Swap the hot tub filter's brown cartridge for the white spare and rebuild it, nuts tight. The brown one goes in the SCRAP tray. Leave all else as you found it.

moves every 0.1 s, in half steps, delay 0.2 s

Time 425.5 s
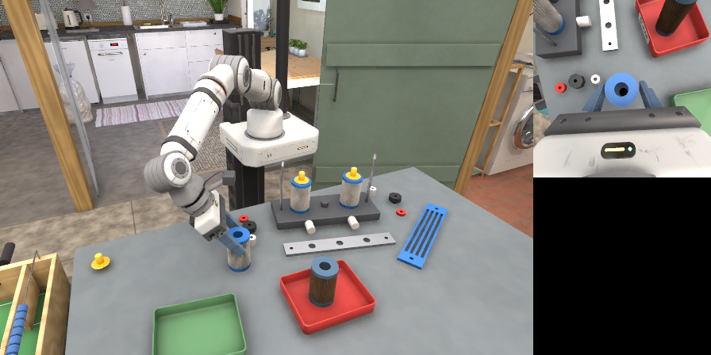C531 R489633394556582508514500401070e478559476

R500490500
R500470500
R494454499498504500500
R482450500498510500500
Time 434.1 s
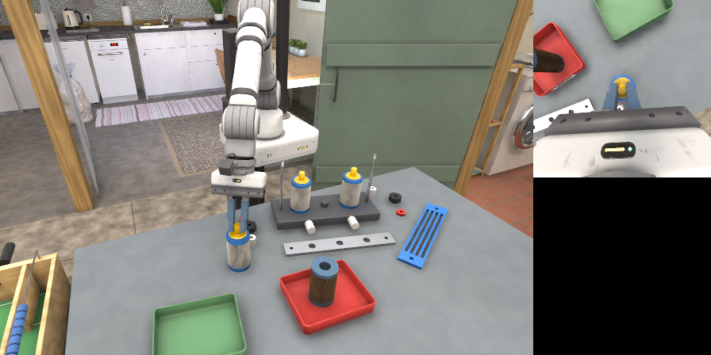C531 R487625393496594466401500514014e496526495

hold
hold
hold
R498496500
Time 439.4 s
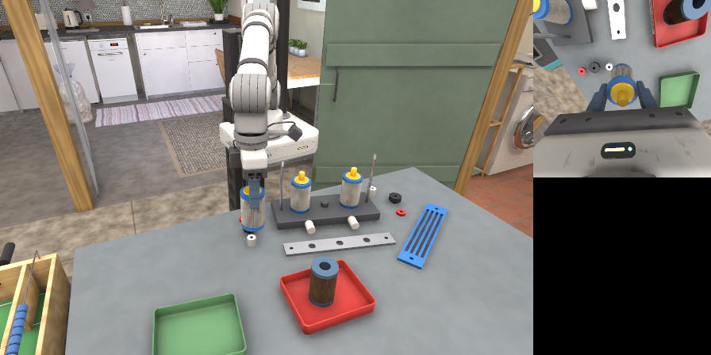C531 R499605404500600499516499401051e500526495

R575462565
R575466565
R577468565
R579470567
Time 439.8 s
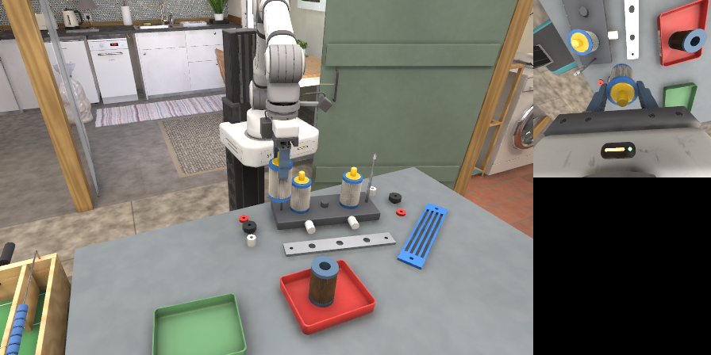C531 R515596418500600499516499401051e506516508

R579478567
R579488567
R575508565
R567534558
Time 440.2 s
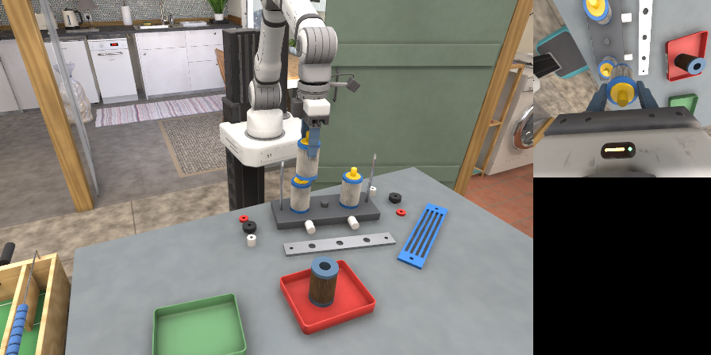C531 R533592432500600499516500401051e511509521

R551562542
R532584525
R515586511
R504572504
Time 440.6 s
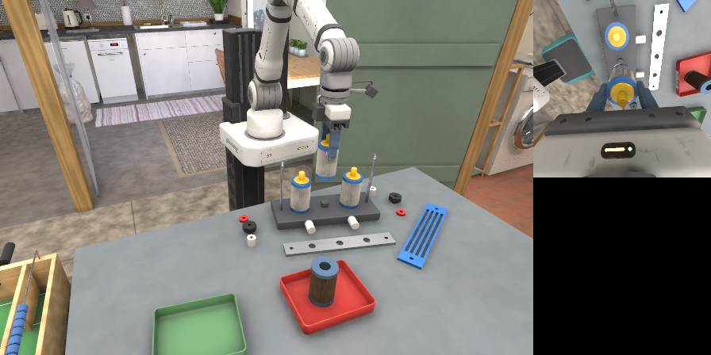C531 R544604442500600500516500401051e515508523

R500548502
R498528500
R500514500
R500506500
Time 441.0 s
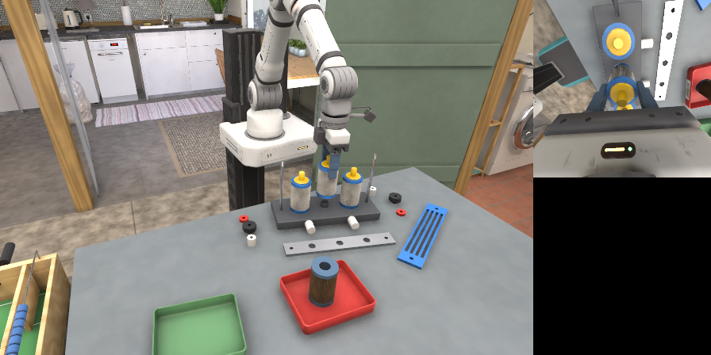C531 R544616443500600500516500401051e517511519

R500502500
hold
hold
hold
R500512500
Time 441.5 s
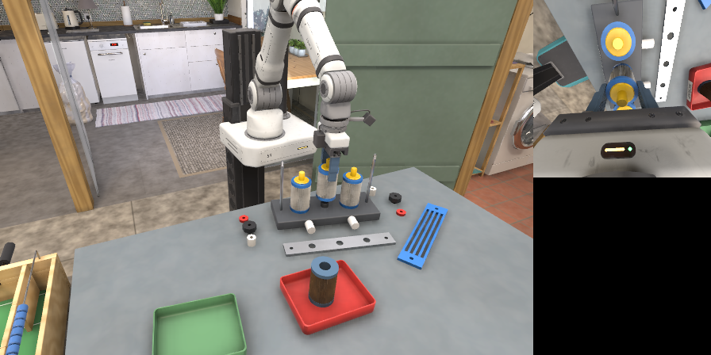C531 R544617443500600500516500401051e517511519

R500522500
R500524500
R500518502
R500516502
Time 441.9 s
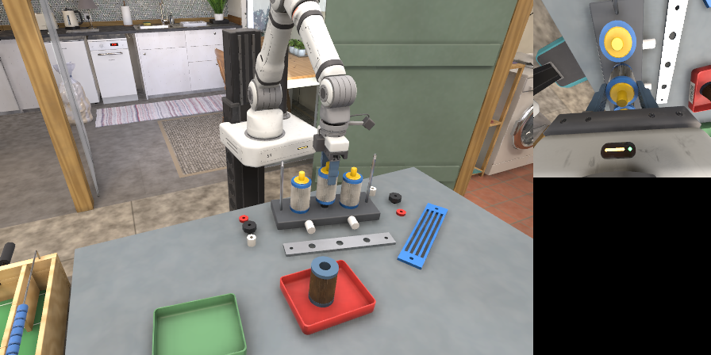C531 R544621442500600500516500401051e518512517

R500514500
R500510500
hold
hold
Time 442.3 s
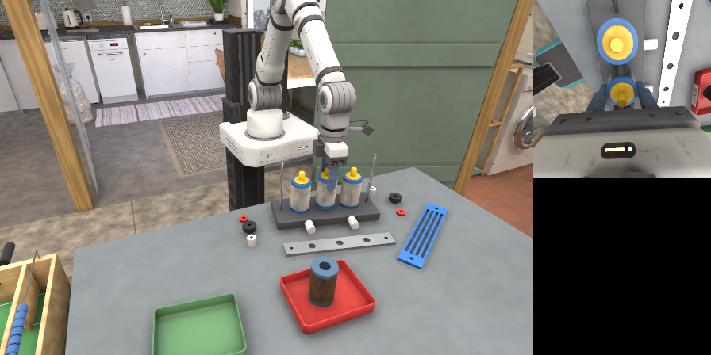C531 R544624443500600500516500401051e518513516

hold
R500504500
R500508500500500500521
R500506500
R500502500
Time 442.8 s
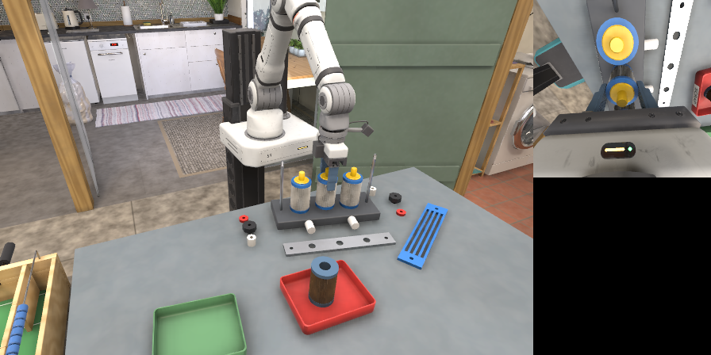C531 R544625443500600500516500401051e518513515

hold
hold
hold
R500496500
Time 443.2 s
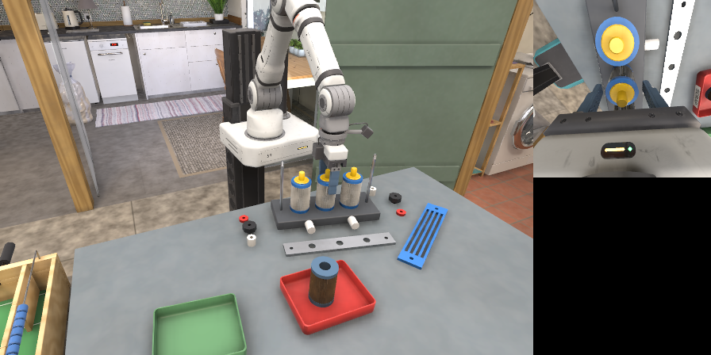C531 R544625443500600500516500401072e519513515

R500480500
R500462500
R498444502
R498434498
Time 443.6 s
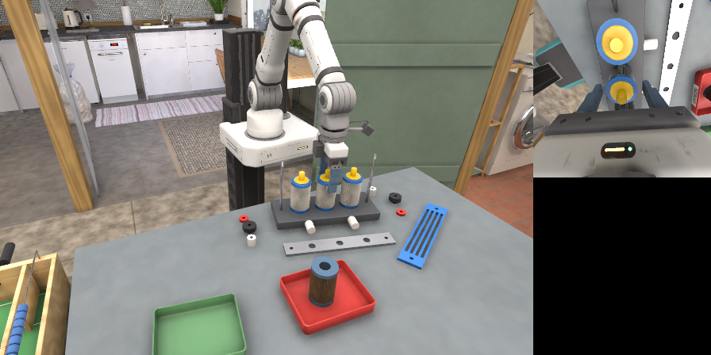C531 R544621442500600500516500401072e518512517

R501440484
R505454466
R509476439
R513494413500500500484
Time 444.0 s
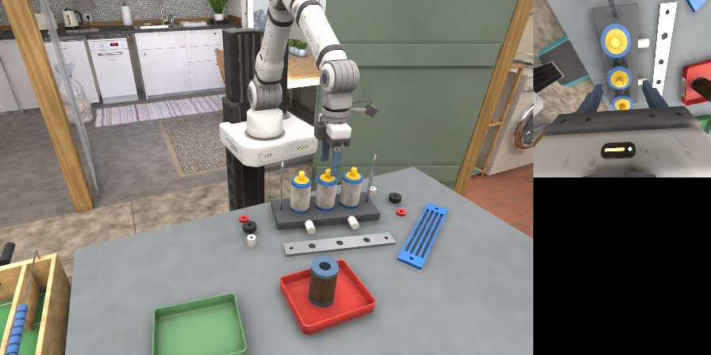C531 R545609439500600500516500401072e517511519

R516516401
R516536405
R513558421
R509578439
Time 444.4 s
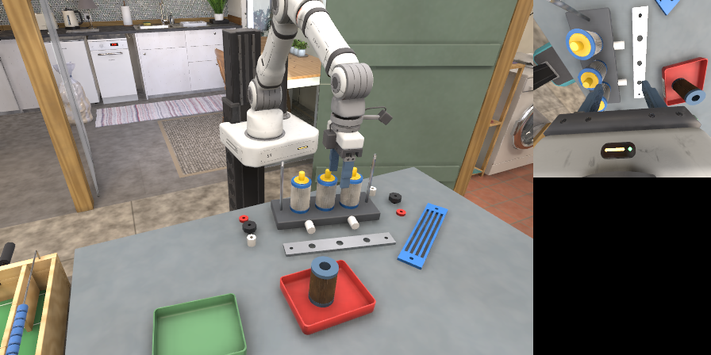C531 R548611419500600500516500401061e521522503

R505592462
R504596482
R501582494
R500560498
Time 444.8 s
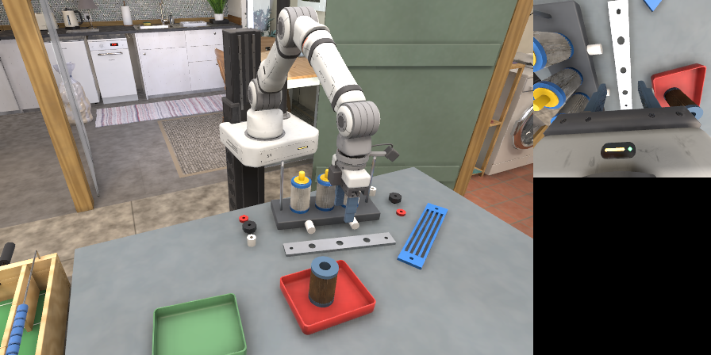C531 R550630410500600500516500401056e524534492

R500536500
R500520502
R500510502
hold
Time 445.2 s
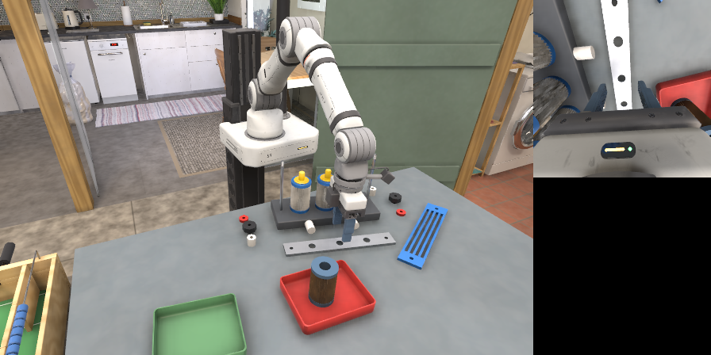C531 R550639410500600500516500401056e524537489

R500502500
hold
hold
hold
R500516500
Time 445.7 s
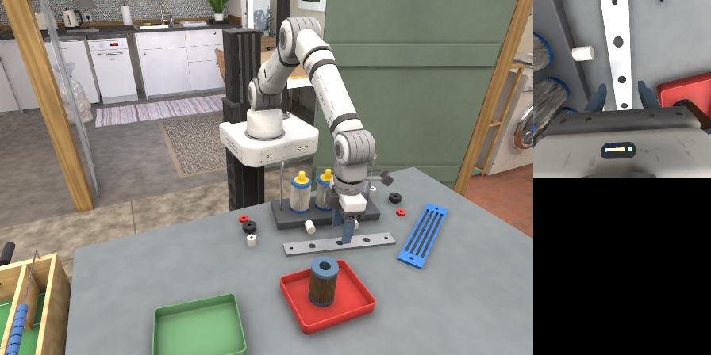C531 R550640410500600500516500401056e524538489

R500534500
R500538502
R500530502
R500520500
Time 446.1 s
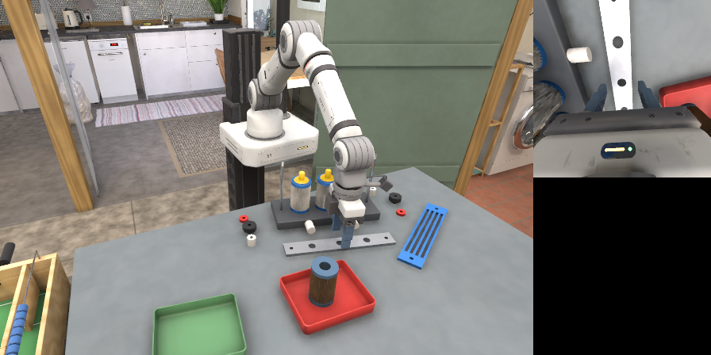C531 R550646410500600500516500401056e525540487

R500514500
hold
hold
R500498500500500500460
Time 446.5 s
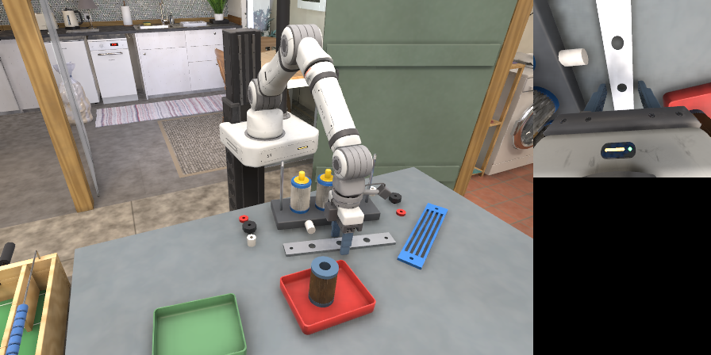C531 R550649410500600500516500401056e525541486

R500500500500500500460
R500500500500500500460
R500498500500500500460
R500498500500500500460
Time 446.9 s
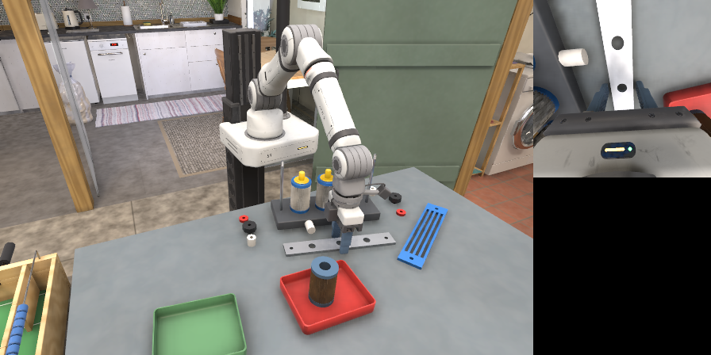C531 R550649410500600500516500401040e525541486

hold
R500496500
R500478500
R500454500
R498424504
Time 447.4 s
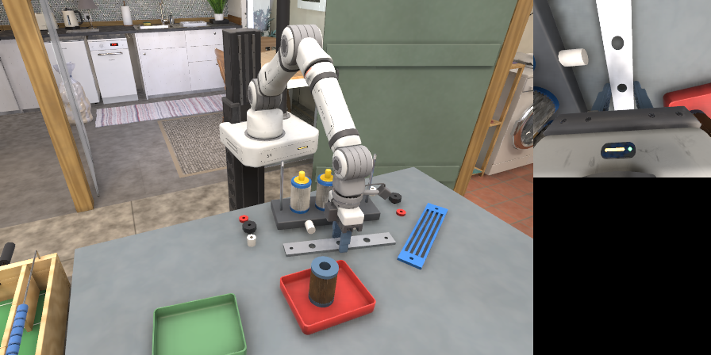C531 R550649410500600500516500401040e525541487

R497402508
R496392518
R495394532
R494398546
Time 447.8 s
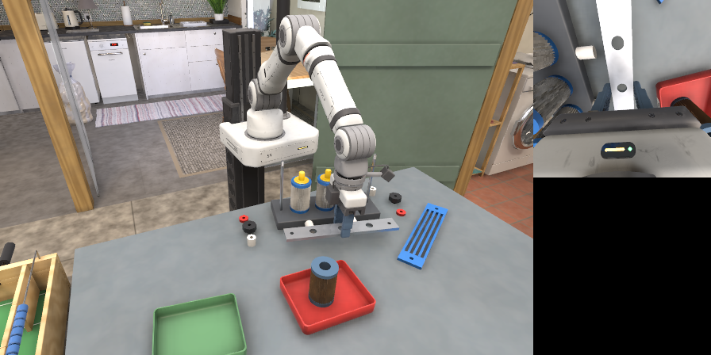C531 R549631411500600500516500401040e523532493

R491402557
R488412569
R487420579
R487430583
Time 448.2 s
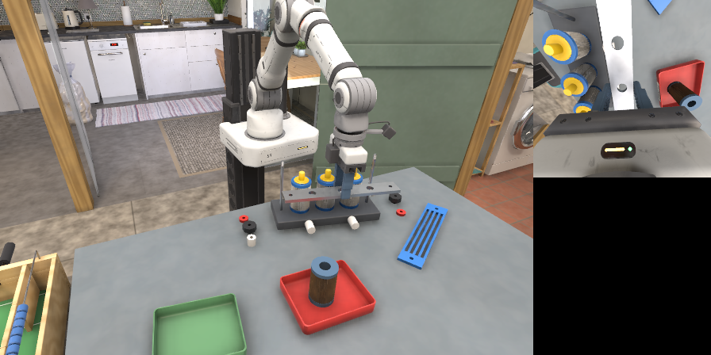C531 R548610421500600499516499401040e519518508

R487442579
R491468563
R494494544
R496512522
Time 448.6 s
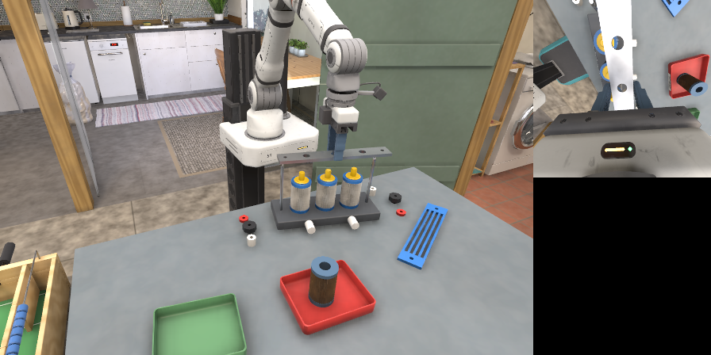C531 R545596438500600499516499401040e515508524

R499516506
R500512500
R500506500
hold
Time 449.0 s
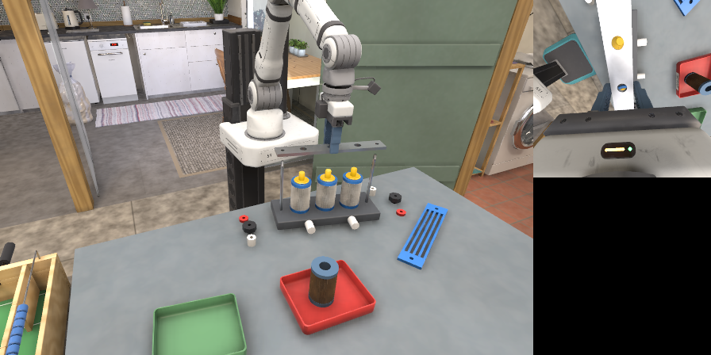C531 R544598443500600500516500401040e515507525

R500500500
hold
hold
hold
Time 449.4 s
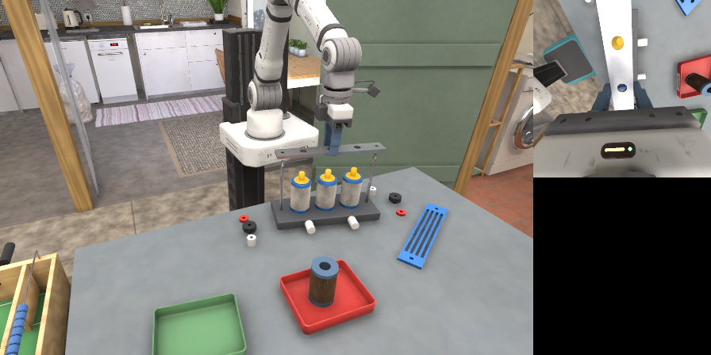C531 R544599443500600500516500401040e515507525

R500508502
R500520502
R500522500
R500518500
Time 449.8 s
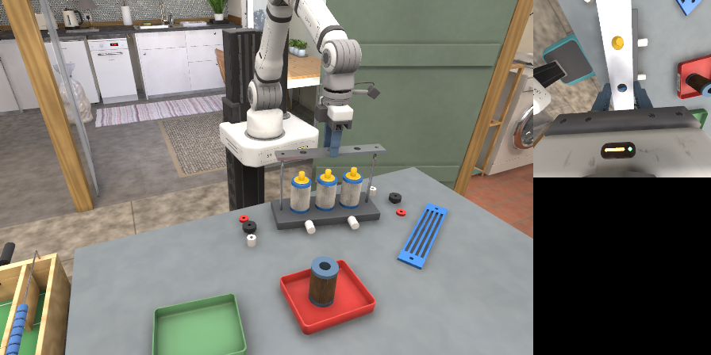C531 R544602443500600500516500401040e515508524

R498516500
R498516502
hold
R500500500
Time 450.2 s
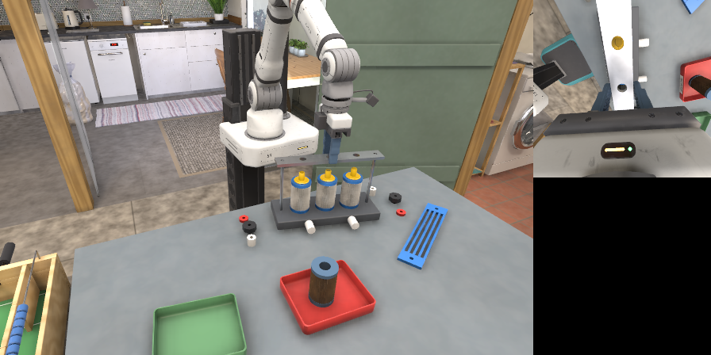C531 R544606443500600500516500401040e516508523

hold
hold
R502500502
R504502504
R504504504
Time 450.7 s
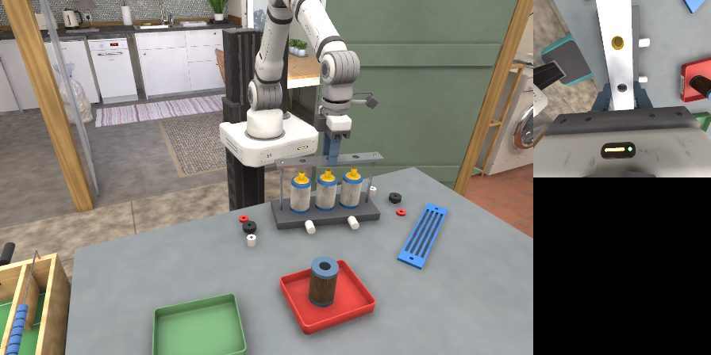C531 R544606443500600500516500401040e516508523

R502504502
R498504500
R494504496
R495506494
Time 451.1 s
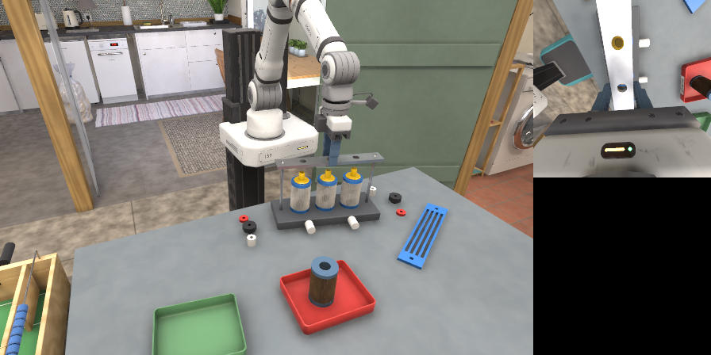C531 R544606443500600500516500401040e516508523

hold
R500504500
R500508502
R502506502
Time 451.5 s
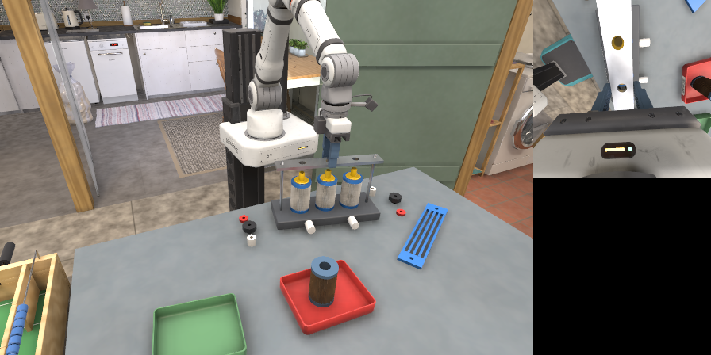C531 R544608442500600500516500401040e516509522

hold
hold
hold
R500508500
R500516500
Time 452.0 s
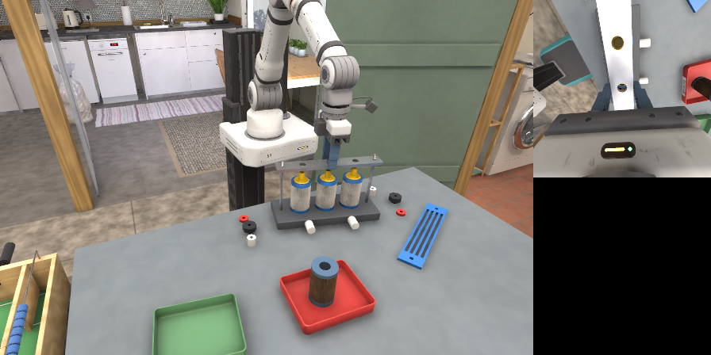C531 R544609443500600500516500401040e516509522

R500518500
R500514502
R500512502
R500510500
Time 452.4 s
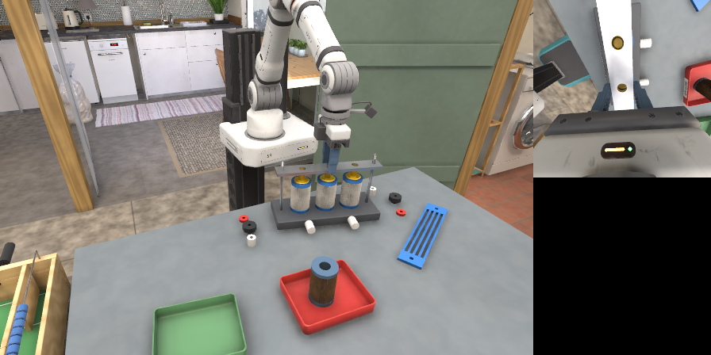C531 R544613443500600500516500401040e517510520

R498506500
hold
hold
hold
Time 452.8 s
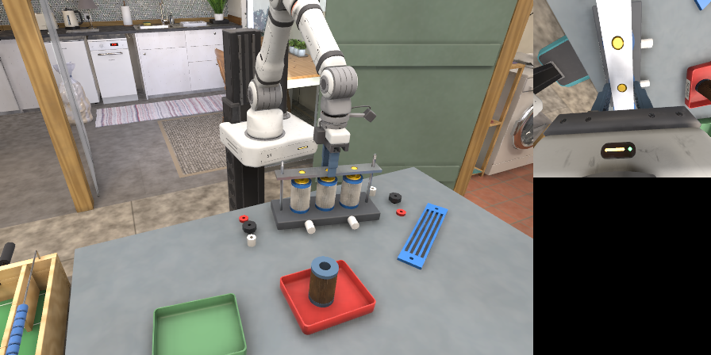C531 R544614443500600500516500401040e517510520

R500508500
R500518500
R500518500
R500512500500500500516
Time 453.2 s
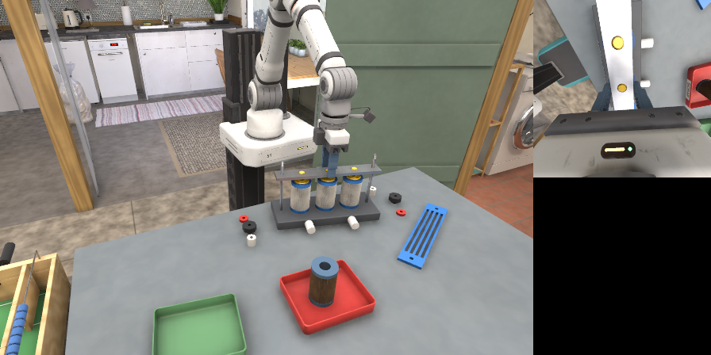C531 R544616443500600500516500401040e517511519

hold
hold
hold
hold
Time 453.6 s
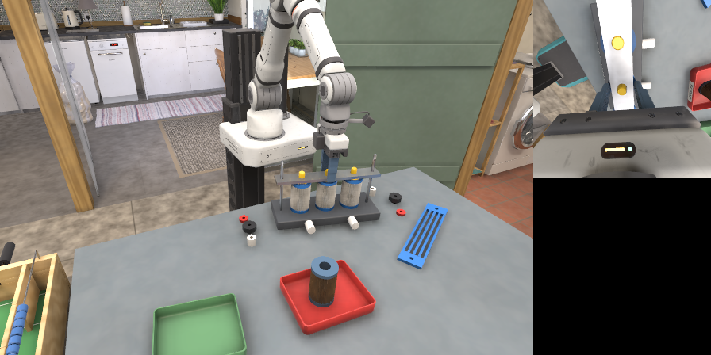C531 R544618443500600500516500401053e517511518

hold
R500498500
R500482500
R500462500
R500442502
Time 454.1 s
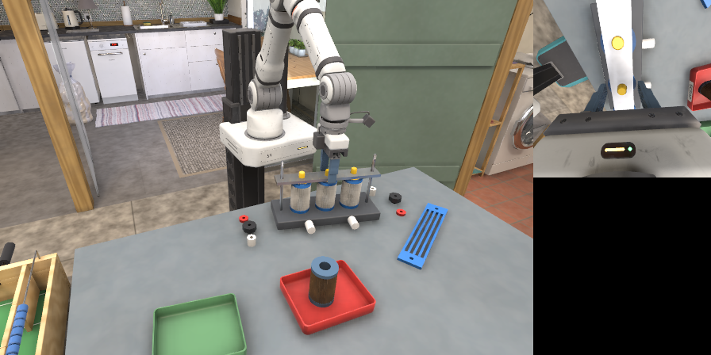C531 R544617442500600500516500401056e517511519

R500430502500502500500
R496432498500504500500
R487446493500508500500
R466472479500520500500
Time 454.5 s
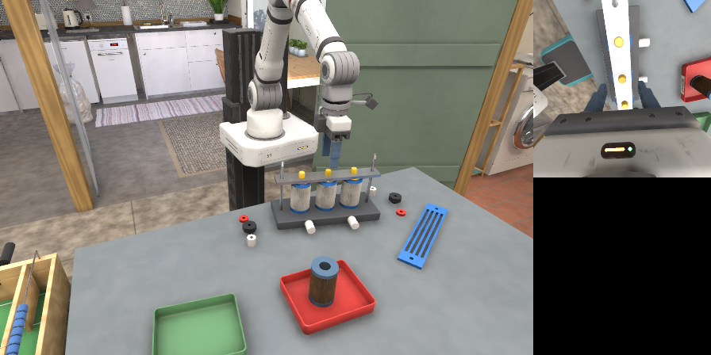C531 R544603442500600500515500401056e515508524

R445498465500536500482
R430520456500556500500
R422534451500572500500
R418540449500584502500
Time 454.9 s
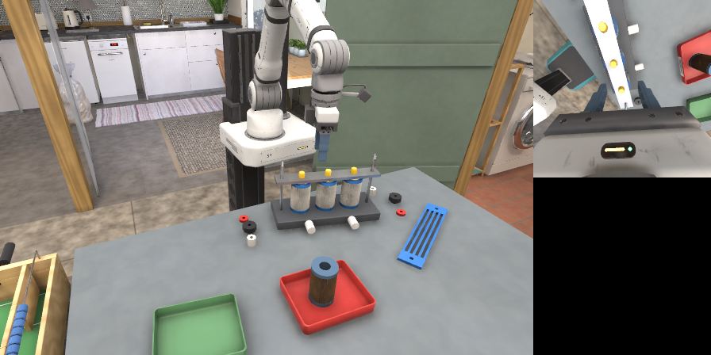C531 R533601436500600500488500401051e512509521

R418544451500590502500
R420546451500592500500
R420548451500590500500
R422552451498584502500
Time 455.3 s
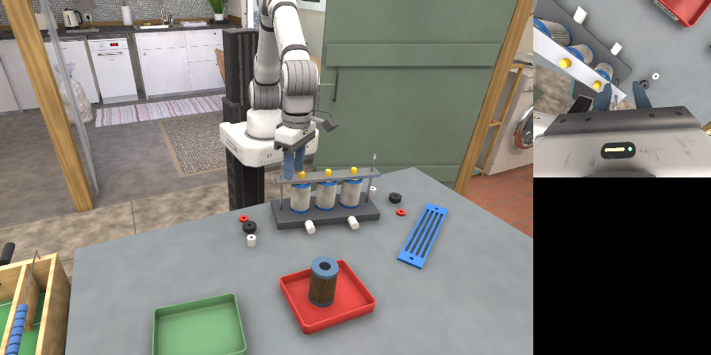C531 R516611425500600501429501429038e506515510

R428558456498574502500
R433564460500554500500
R441568465500536500500
R460564474498518502500
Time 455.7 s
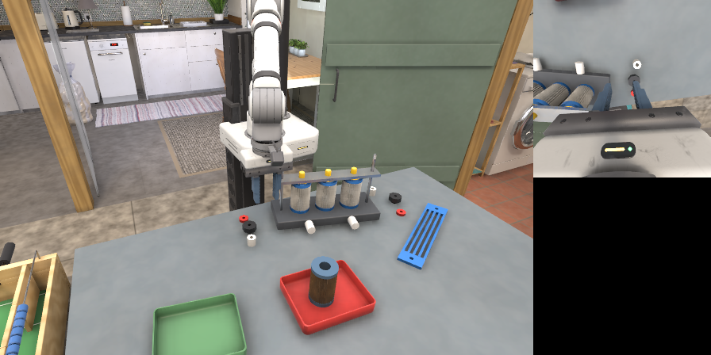C531 R500623415500600501403500476038e500523498

R481554486
R492536495500500500500
R498522500
R500508500
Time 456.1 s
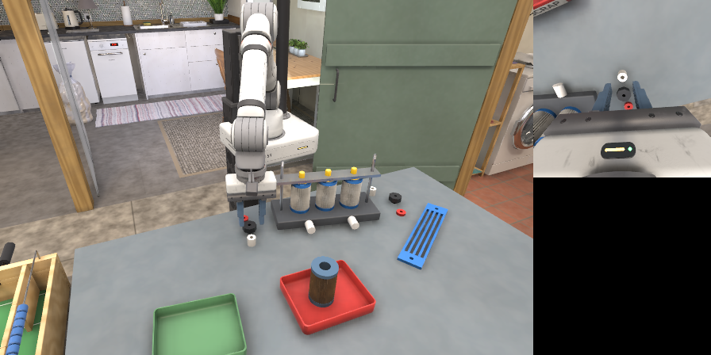C531 R494635411500600501401500484038e497530492

R502504502
hold
hold
hold
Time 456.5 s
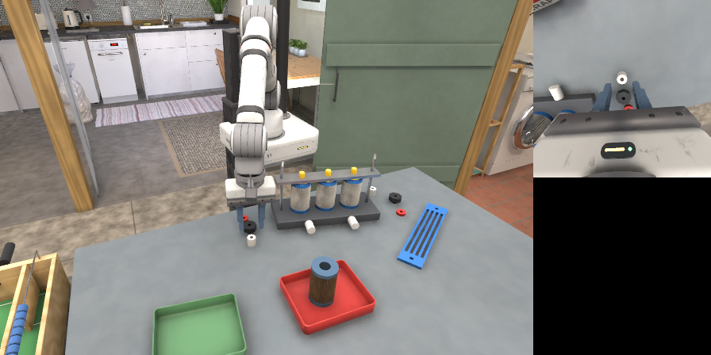C531 R494637411500600501401500484038e497530491

R500514500
R500532500
R500544500
R500542500
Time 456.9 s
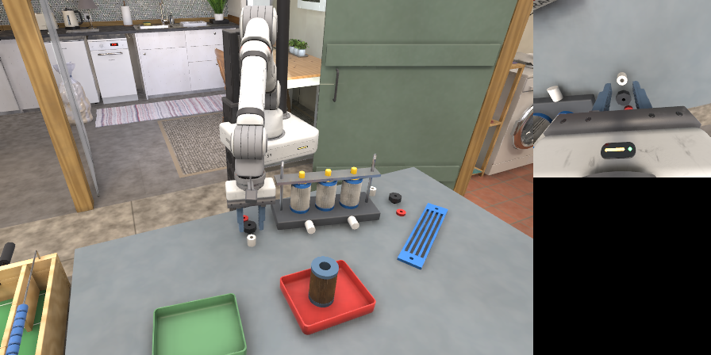C531 R494640411500600501401500484038e497532490

R500534502
R500524500
R500512500
hold
